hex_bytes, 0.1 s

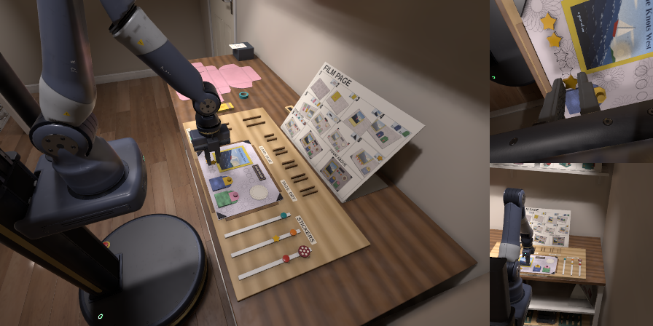R -97 523 521, 0 100 0, 94 0 35, 19. Base. Camera 594, 1 72 70, 100 -1 0

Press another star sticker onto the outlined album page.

8397E6871800800800DD6800800800
